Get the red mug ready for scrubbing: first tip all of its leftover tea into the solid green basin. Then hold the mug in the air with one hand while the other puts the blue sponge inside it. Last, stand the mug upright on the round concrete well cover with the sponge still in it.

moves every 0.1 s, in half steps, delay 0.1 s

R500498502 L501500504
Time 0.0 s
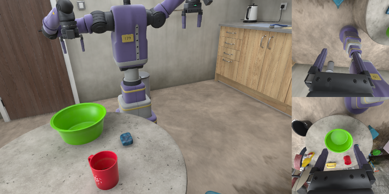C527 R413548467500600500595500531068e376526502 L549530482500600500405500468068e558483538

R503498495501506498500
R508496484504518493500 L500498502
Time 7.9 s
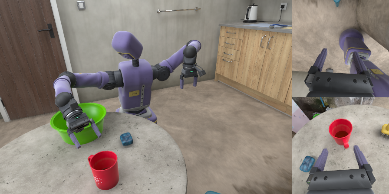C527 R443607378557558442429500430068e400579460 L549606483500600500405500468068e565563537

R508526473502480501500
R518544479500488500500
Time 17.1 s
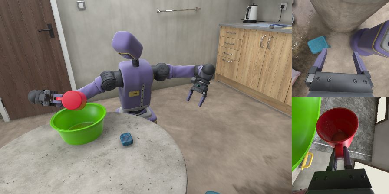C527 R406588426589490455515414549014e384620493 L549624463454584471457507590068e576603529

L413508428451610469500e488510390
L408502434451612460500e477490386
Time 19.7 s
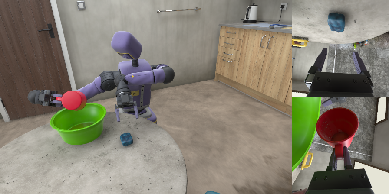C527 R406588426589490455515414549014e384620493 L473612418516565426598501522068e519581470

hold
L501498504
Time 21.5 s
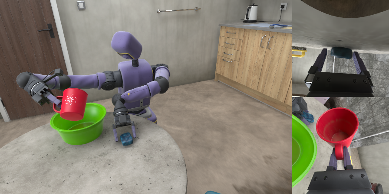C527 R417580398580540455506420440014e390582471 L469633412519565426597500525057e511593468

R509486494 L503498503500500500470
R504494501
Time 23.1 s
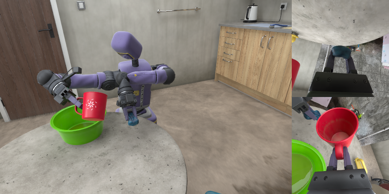C527 R438587403576550458499437422014e388584473 L480605417518574436589516544026e521580471

R571528530522506499500 L552408529513470528500
R571528528522506499500 L550412527514468532500e518448522
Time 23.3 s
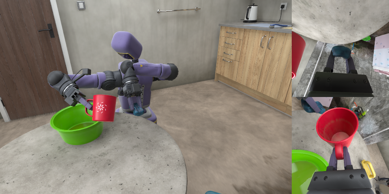C527 R446590406575554461497444417014e388583473 L485595420517579442581523554026e524576472

R571530528522508499500 L544420522517464535500e511442530
R571530528522508499500 L537430518518460541500e497452523
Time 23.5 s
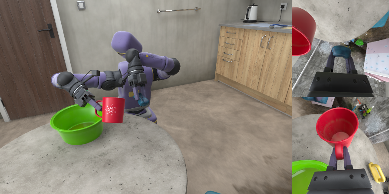C527 R454594408574557463494451413014e390581472 L490586422513585449570529566026e526569476

R571530528522508499500 L521454509519456545500
R569528529522508499500 L504478499521454544500
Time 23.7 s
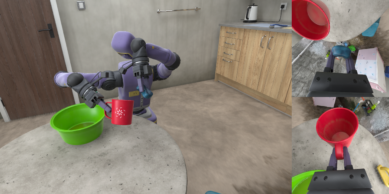C527 R462597411573560466491459409014e392578470 L493580423505590457552534578026e525565478

R561524524520506499500 L492496494520456542500
R552522520516504500500 L486506491518458541500
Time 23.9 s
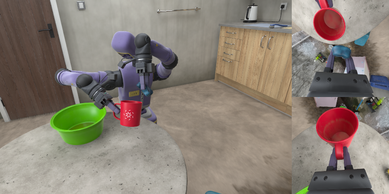C527 R469600414572562469488466407014e395575468 L492580422497594465531534589026e521565477

R539516517512504499500 L488510493514466534500
R526510514508504500500 L493508498509478522500
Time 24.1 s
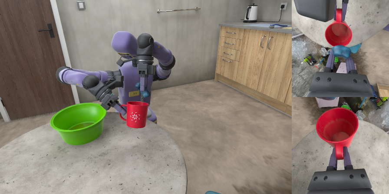C527 R473602415571563471487471405014e397572467 L490581420488595470514532594026e519566476

R514504509 L496502501505488511500
R505498505 L499500504501496504500
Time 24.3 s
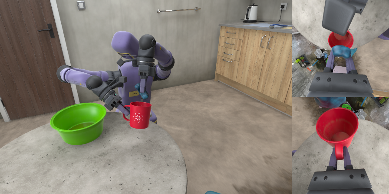C527 R475603416571564471486473405014e398571467 L490581420485595471508530595026e518567476

hold
hold
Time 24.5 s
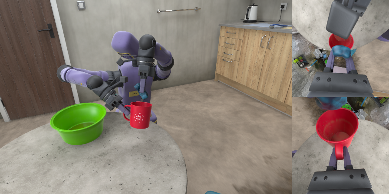C527 R475603416571564471486473405014e398571467 L489581420485595471507530595026e518567476

L502514501503502503500
L501528496505502505500
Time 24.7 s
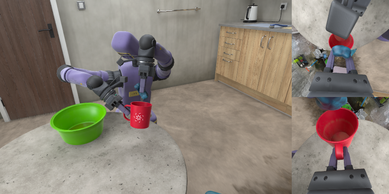C527 R475603416571564471486473405014e398571467 L489582420483595472508529595026e518567476

L499536494503502505500
L497538497503500503500
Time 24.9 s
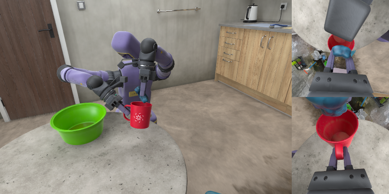C527 R475603416571564471486473405014e398571467 L489586418481595474508528596026e519570474

L497538497
L495538495
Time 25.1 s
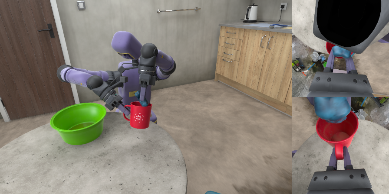C527 R475603416571564471486473405014e398571467 L489591417481595475507527596026e521573473

L495534497
L497528497499500502527
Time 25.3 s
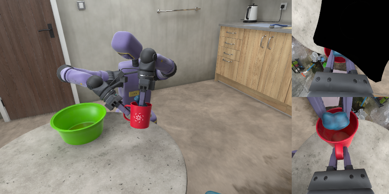C527 R475603416571564471486473405014e398571467 L488595416481595475507527596026e521575472

L500516500
hold
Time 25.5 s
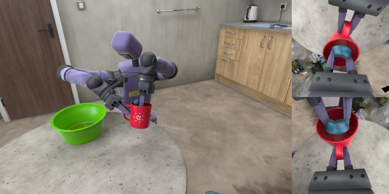C527 R475603416571564471486473405014e398571467 L488597415480595474507527596027e522577472

L499500506
hold
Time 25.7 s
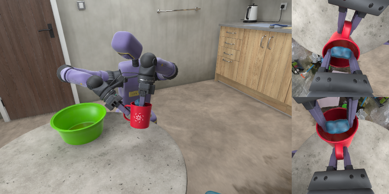C527 R475603416571564471486473405014e398571467 L487597416480595474507527596053e522577472

hold
hold
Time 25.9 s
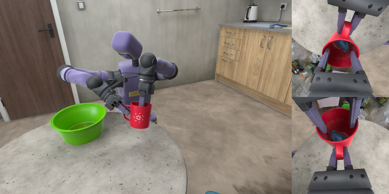C527 R475603416571564471486473405014e398571467 L487597416480595474507527596053e522577472

hold
hold
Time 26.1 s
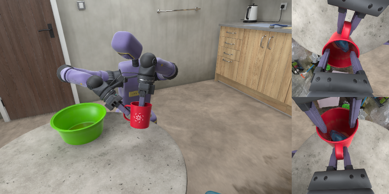C527 R475603416571564471486473405014e398571467 L487597416480595474507527596053e522577472

hold
L501500506
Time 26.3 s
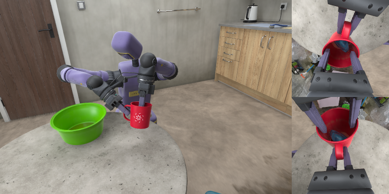C527 R475603416571564471486473405014e398571467 L487597416480595474507527596053e522577472

hold
hold
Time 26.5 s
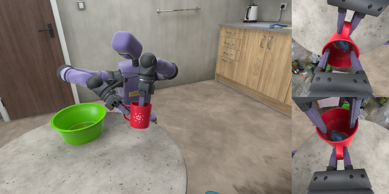C527 R475603416571564471486473405014e398571467 L487597416480595474507527596053e523577472

L504484509
L508466515
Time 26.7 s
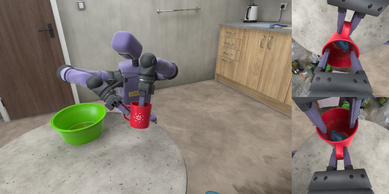C527 R475603416571564471486473405014e398571467 L488596416480595475507527596053e522576472

L509454519
R500500502 L513450520500500500515
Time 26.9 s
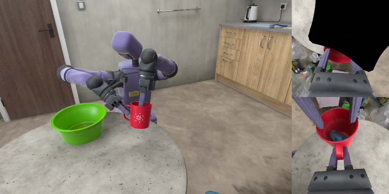C527 R475603416571564471486473405014e398571467 L489591418480595474507527596053e522573473

R497506488503504497500 L532452515495500505500
R495514470507510494500 L556458509491500513500
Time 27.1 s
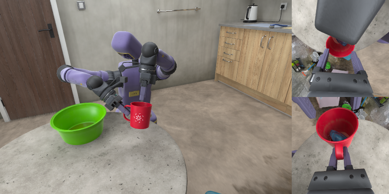C527 R475604414571564471485474405014e399572466 L491585419479594473507529595068e523571474

R495524452512516491500 L569474504490500517500e565502513
R489530437514520488500 L570488502488500517500
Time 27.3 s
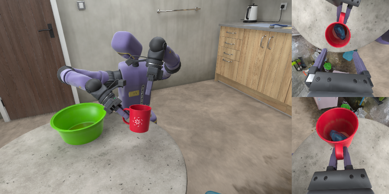C527 R474607409572563470479479405014e400573463 L499582419473591469504533594068e531570476

R485534430516522488500 L556494501489500515500
R485536430516522488500 L537496501494500510500
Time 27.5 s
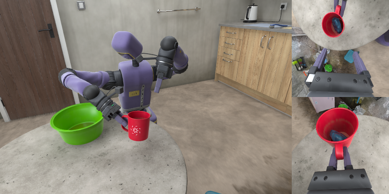C527 R473611401572562469471486405014e403576460 L506581419467588465502538593068e538572478

R486536431516522488500 L519498502497500505500
R487534437514522488500
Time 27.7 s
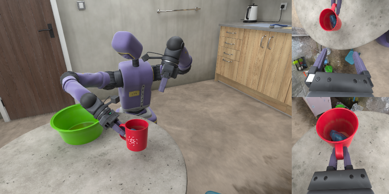C527 R471615393572560467463494407014e406579456 L508581418465587464502539592068e540573478

R492534457508516492500
R497532478505508497500
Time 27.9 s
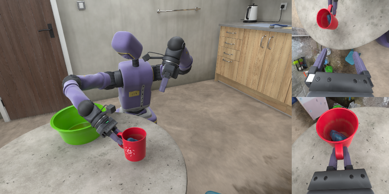C527 R470619387572559465457499410014e408582453 L508581418465587464502539592068e540573478

R499528494502504500500
R499524502
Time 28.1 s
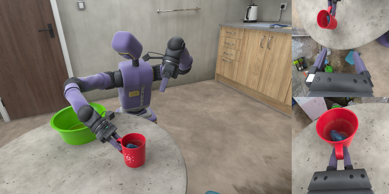C527 R470623386572560464455500410014e409584452 L508581418465587464502539592068e540573478

R499512504
R501502504
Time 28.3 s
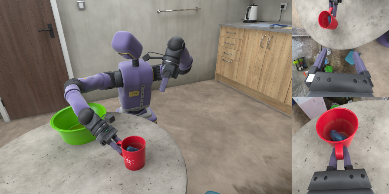C527 R470625386572559464455500411014e409585452 L508581418465587464502539592068e540573478

L501500506
hold
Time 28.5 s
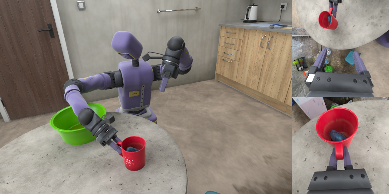C527 R470625386572559464455500411014e409585452 L508581418465587464502539592068e540573478

hold
R501498504500500500531
